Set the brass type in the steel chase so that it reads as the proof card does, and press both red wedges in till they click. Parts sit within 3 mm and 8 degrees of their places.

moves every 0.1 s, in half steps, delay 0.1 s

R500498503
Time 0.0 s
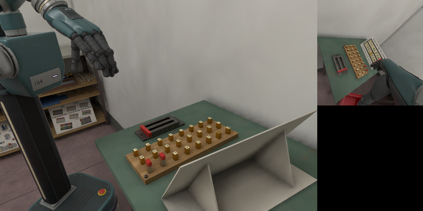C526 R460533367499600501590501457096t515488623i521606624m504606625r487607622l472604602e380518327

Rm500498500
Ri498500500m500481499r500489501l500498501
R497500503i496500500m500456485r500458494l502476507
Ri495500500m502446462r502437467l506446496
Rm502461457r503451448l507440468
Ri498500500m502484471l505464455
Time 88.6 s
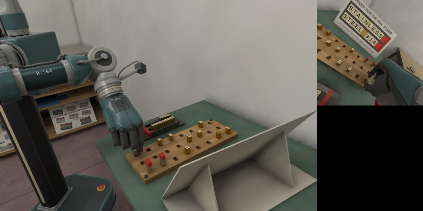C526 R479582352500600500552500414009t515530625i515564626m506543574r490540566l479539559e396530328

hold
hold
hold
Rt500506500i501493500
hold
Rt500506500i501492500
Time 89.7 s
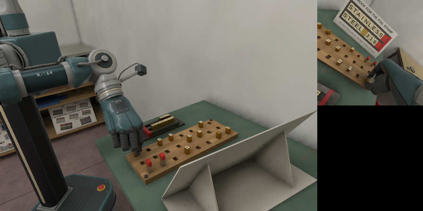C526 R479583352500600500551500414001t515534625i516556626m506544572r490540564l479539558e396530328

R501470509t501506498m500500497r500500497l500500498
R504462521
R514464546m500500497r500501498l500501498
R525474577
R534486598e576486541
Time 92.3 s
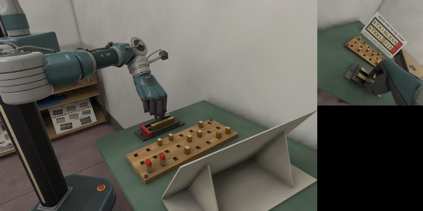C526 R494582391499600499549499413000t515535624i516557626m506544567r490541560l479540554e428529350

hold
R501500504t500503499i500497499
Rt501500500i500499500
R499500506t500499500i500501500
Rt501498500i500502500
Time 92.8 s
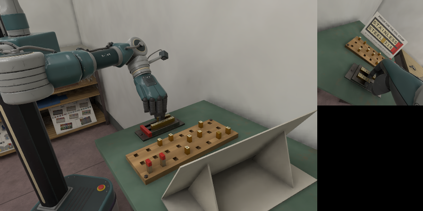C526 R494582391500600499549499413002t515534624i516557626m506544567r490541560l479540554e428529350

R498498504t500498500i500502500
R498494504t500497500i500503500
R497488502i500504500
R498482501t500499500
R508482494e497484499
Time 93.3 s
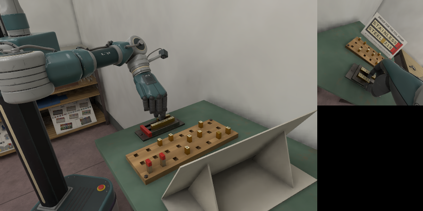C526 R494581391500600499550499413007t515531624i516561626m506544567r490541560l479540554e428529350

R523484484i499502500m500500502r500500502l500500502e502490503
R549488469m500500505e502494503
R569492456502498499500m500500505l500500503
R579496449m500499503r500500502
R583494447m500500502l500500502
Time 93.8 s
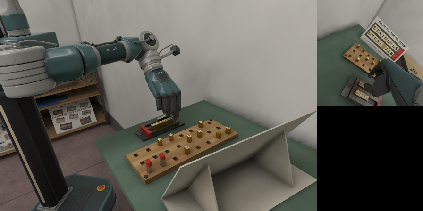C526 R506578384499600499550500413008t515531624i515564626m506543572r490541562l479540557e429527352

R583496447499498498500m500500502r499500502
R581498448r499500502l500499501e525502534
R581500448501498497500i500499499e529504540
R578500451e532508548
R557506462r500499501l501499501
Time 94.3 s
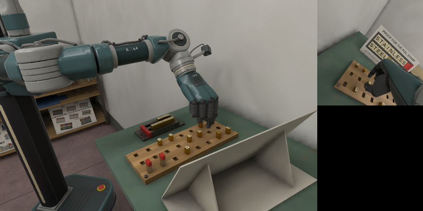C526 R528578369499600500551501414008t515531624i515563625m506543574r490541565l478540559e435527360

R533510478
R513518491
R503524501
R499520503
hold
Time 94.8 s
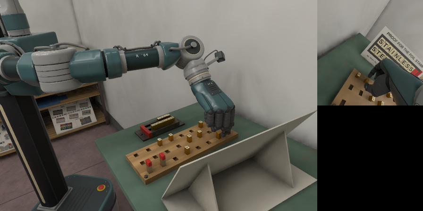C526 R535582365500600500551500414007t515531624i515563625m506543574r490540566l479539560e440531366

R497502502500500500500
R497500502
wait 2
Rt500502500i500499500
Rt500504500i500497500
Rt500504500
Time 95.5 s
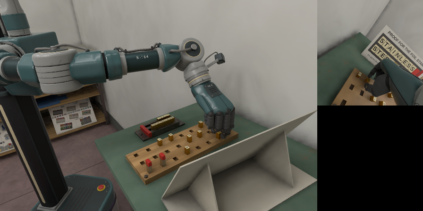C526 R535583365500600500551500414006t515532624i515562625m506543574r490540566l479539560e440531366

Rt500504500i500497500
Rt500504500i501497500
Rt500504500i501496500
Rt500501500i500499500
Rt500505498i500496498m500500498r500500498l500501498
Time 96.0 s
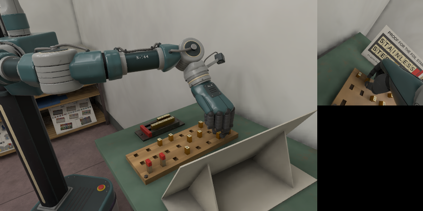C526 R535583365500600500551500414000t515536625i516559626m506543574r490540566l479539560e440531366

R498498501m500500497r500500497l501500497
R497488502t501507498i501494498m500500497l501500497
R496476505t501506499i501494499m500500497r500500497l500500497
R487464509m500500497r500500497
R472460516m500500497l500501498
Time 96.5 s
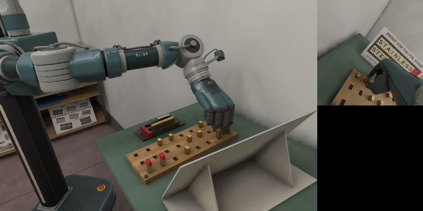C526 R534580365500600500551500414000t515537624i516559625m507543570r490540562l479539556e439530366

R443468531e473476460
R421482543m500501498r500501499l500501499
R411490550
R410494553
R410498553
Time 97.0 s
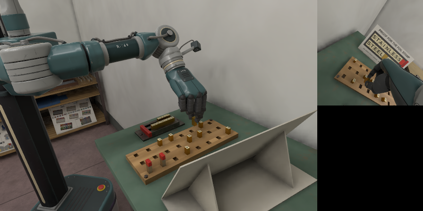C526 R517574375501600500551499414000t515537625i516559625m507545567r490541560l478540554e432526355

R409500551r500501499l501500499e473494470
R409502551
R414502551
R435508539501500502500
R461512524
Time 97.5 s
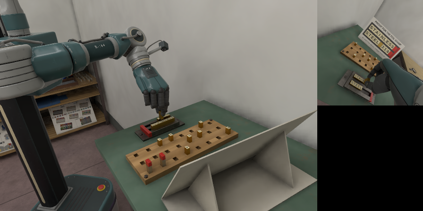C526 R494575387501600500552499414000t515537625i516559625m507545567r490541559l479540553e425525347

R483514511
R494516506
R499512503
R499506503
hold
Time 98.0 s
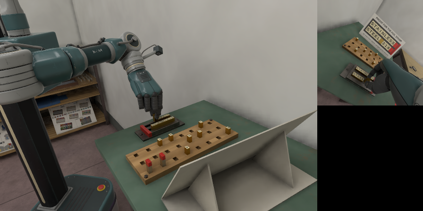C526 R491578389500600500551500414000t515537625i516559625m507545567r490541559l479540553e425527347

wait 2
R498504504497502499500
R499508506494504499500
R499512506
R501512504
R502512503
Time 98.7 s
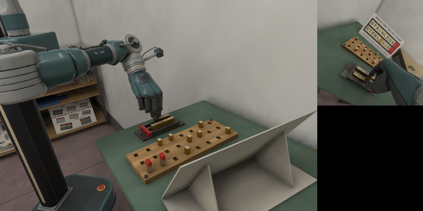C526 R491580389501600498550498413000t515537625i516559625m507545567r490541559l479540553e426528348

R503510505499500498500
R503506505
hold
hold
R499500503t501505499i501496499
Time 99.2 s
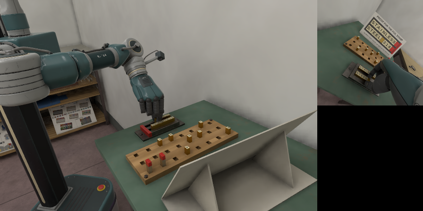C526 R492582390501600497550497413000t515537625i516559625m507545567r490541559l479540553e427529349

R501500504t500502500i500499500
R499500506t500499500i500501500
Rt500499500i500501500
R498498504t501498500i500502500
R498494504t501497500i500503500e501494502
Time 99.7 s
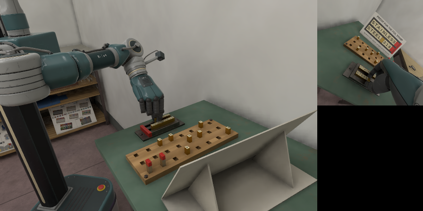C526 R492582390501600497550497413002t515535625i516560626m507545567r490541559l479540553e427529349

R498488504t500496500i499505500e500490500
R499482503e496486498
R509482499t500498500
R524484493t500498500i500499500m500500502r500500502l500500502
R550486486501498502500r500498503l500500503
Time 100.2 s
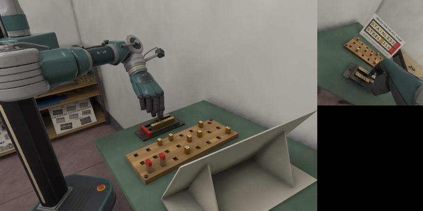C526 R492580391501600498550497413008t515531625i515565626m507545567r490541559l479540553e427527349

R575492479m500500502r500498504l500500503
R584494475m500500502l500500503
R587496475502498499500r500500502e527498533
R585498477m499500502r500500502
R581500477502498499500m499500502l500499501
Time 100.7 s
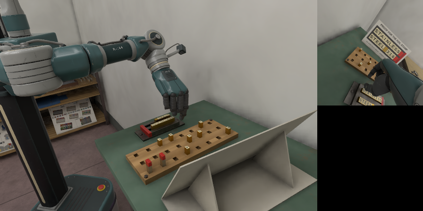C526 R511578385500600499551499414009t515530625i515564626m507544570r490539563l478540558e432527356

R560506482m500500502r500500502
R535512488m500500502r500501501
R514520496m500500502r500501501l501500501
R503524501
R499518503
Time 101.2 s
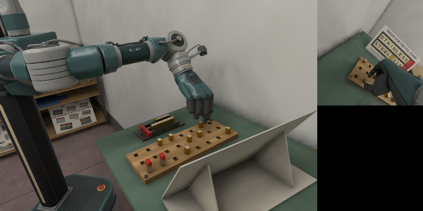C526 R525580380500600500552500415009t515530625i515563626m506544573r490540566l478539559e438529363

R498508504m500499501
R498502504
hold
hold
hold
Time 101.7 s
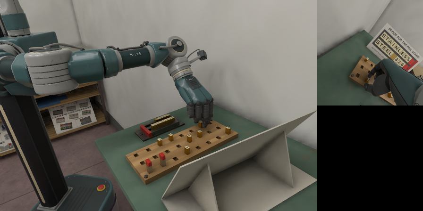C526 R525583380500600500552500415009t515530625i515563626m506543574r490540566l479540559e438530363

Rt500507500i501494500
hold
Rt500507500i501494500
Rt500505499i500495500
Rt500506498i500494498m500500499r500500499
Rt501507497i501493497m500500497r500500497l500500497
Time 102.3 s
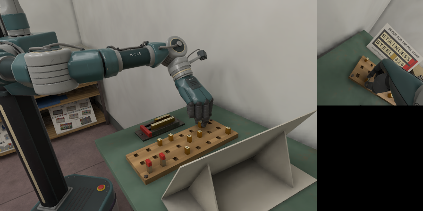C526 R525583380500600500552500415000t515536625i516559627m506543574r490540566l479540559e438530363

R499492503
R499482503m500500497r500500497
R491470504m500500497r500500497l500500498
R479462504
R456464510t500506498m500500497r500501498l500501498e479480473
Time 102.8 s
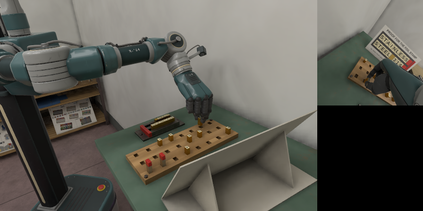C526 R524579381500600500552500414000t515536624i516558626m506543570r490540562l479540556e437529362

R429476516e472480461
R410488520e463488452
R402494520m500501498r499501499l500500499e461496452
R404496521e461498456
R405500523e464502461
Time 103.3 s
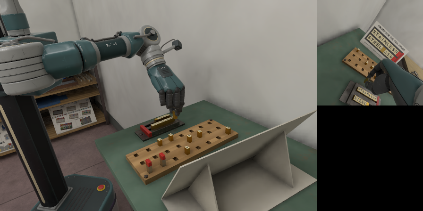C526 R504574384501600500552499415000t515536624i516558626m506544567r490542560l478541554e429525352

R418506521501500502500e474506472
R444510513e483508482
R471516507e493508493
R489518505
R497514502
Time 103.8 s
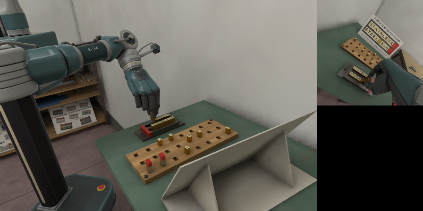C526 R489577388501600500552500415000t515536624i516558626m506545566r490542559l478541554e423526345

hold
R498502501
hold
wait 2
R499504506496508498500t502506499
R499508510492512498500e516488516
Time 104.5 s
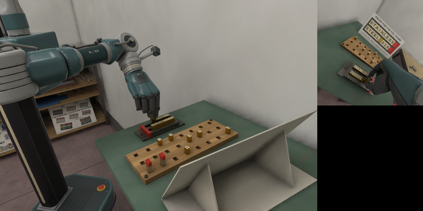C526 R489578388500600500552500415000t515536624i516558626m506545566r490542559l478541554e423527345

R501512509492508498500e517486518
R503512505e509490511
R501512502500502500500e501496502
R502510503
R503504505
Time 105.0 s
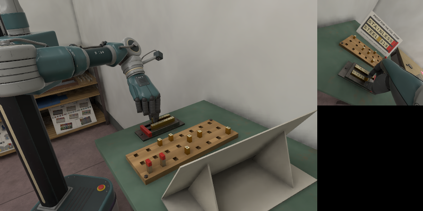C526 R490582388501600496547496412000t516536625i516558625m506545566r490542559l478541554e426525348

R502502506
R501500504
hold
hold
hold
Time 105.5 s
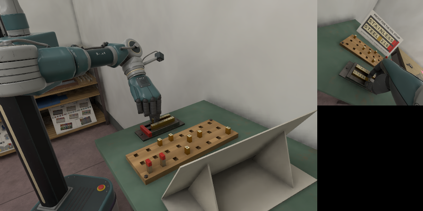C526 R490582389501600496546496411000t515536625i516558625m506545566r490542559l478541554e426525349

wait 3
R499500506t501503499i500498499
Rt500499500i500501500
hold
R498498504t500498500i500501500
R498494504t500497500i500502500
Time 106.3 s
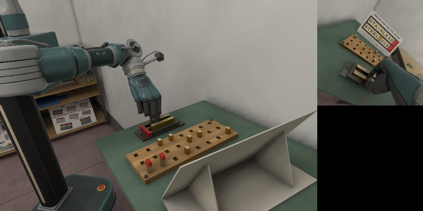C526 R490582389501600496546496412002t515535625i516559626m506545566r490542559l478541554e427525349

R498488504t500496500i500503500
R498482501t500496500i499504500m500500502r500499503l500499502
R508482494r500499505l501498503
R523484484500498500500i499501500m500498505l501498503
R548488468503496501500r500499503l501499502
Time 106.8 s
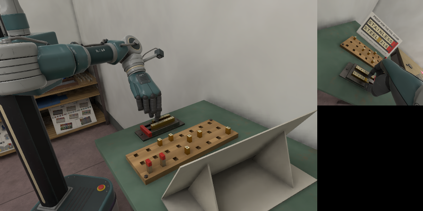C526 R491580389501600496547496412009t514530625i515564626m506545567r490541562l478539556e426524349

R570490453503496501500m500500505r500500502l500500502
R581494446503496501500m500500502e508500509
R584496446m500500502r500500501e517502518
R584496446502496499500m500500502l500501501e519506521
R578500448502496499500e521508524
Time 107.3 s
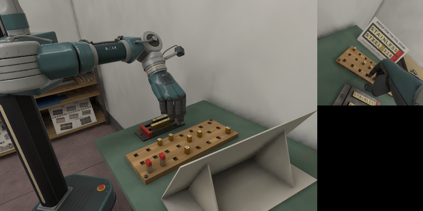C526 R509578377500600499549499413009t514530625i515564626m507543573r490541566l478538558e428524351

R558506461502496499500
R533512478
R514518493
R504522499i500499500
R498518501
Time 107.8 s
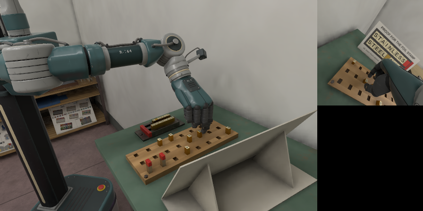C526 R522580368500600500552501414009t514530625i515564626m507543575r490540566l478539559e432526355

R497510502
hold
hold
hold
Rt501506500i501494500
hold
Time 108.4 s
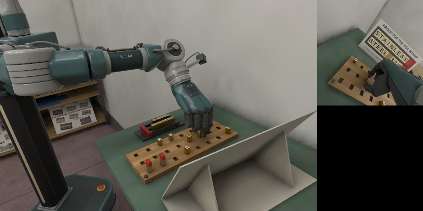C526 R522583368500600500552500414008t515530625i515563626m507543575r490540566l478539559e432528355

Rt500506500i501493500
Rt500506500i501493500
Rt500504498i500495498m500500499l501500500
R499500503t501506498i501493497m500500497r500500497l501500498
R499494503t501506497
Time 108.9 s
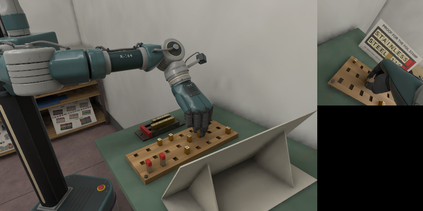C526 R522583368500600500551500414000t515535625i516557626m507543574r490540566l479539559e432528355

R498482504m500500497r500500497l501500497
R492470506m500500497r500500497
R479462512m500500497l500500498
R458464523
R431474537m500500497r500501498l500501498e474480472
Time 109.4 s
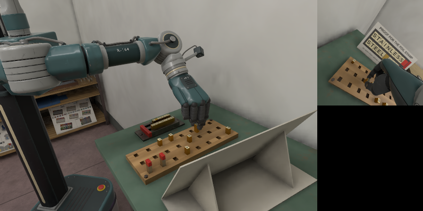C526 R521578369500600500551500414000t515535624i516557626m507543569r490540561l479539556e431525354

R411488547e468484466
R406494551e470492470
R407498552e472498473
R407500552e476496478
R421504543
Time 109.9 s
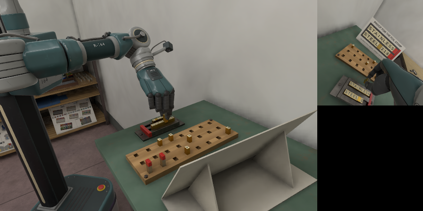C526 R497574381501600500552499414000t515535624i516557626m507543567r490541560l479540554e423522346

R447508528
R472514516501500502500
R489518509
R496514505
R499508503
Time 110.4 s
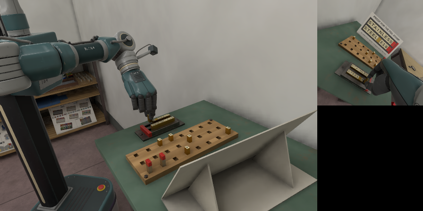C526 R487578387501600500552500414000t515535624i516557626m507543567r490541560l479540554e421523344

hold
hold
hold
R498504504497502499500
R499508506493504497500
R501512504494504499500
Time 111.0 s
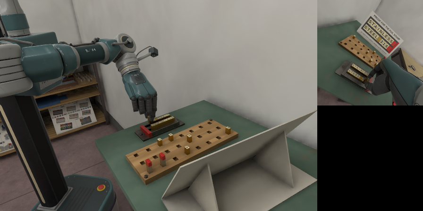C526 R487579387501600499551499414000t515535624i516557626m507543567r490541560l479540554e421524344

R502514503
R502512503
R503508505
R503504505
hold
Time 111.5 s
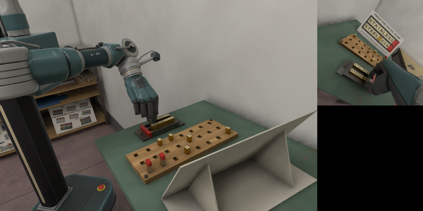C526 R488582387501600498550497413000t515535624i516557626m507543567r490541560l479540554e423525346

R499500503
R499500503
hold
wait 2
Rt501503500i501497499
R499500506t501500500i500499500
